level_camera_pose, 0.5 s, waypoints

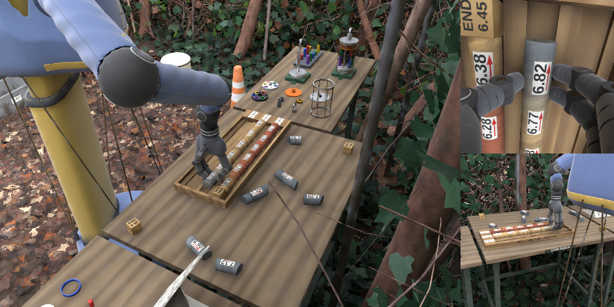R -94 913 1069, 0 100 0, -89 0 46, 30, tips 0 -27 176, 15 26 178, -15 25 178. Base. Camera 953, -2 61 79, 100 4 0
R476728517500600500411500546030t500500500i500500500m500500500 B500500500

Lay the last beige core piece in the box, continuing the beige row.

R475720516500600500412500548037t500497499i500504500m500504500
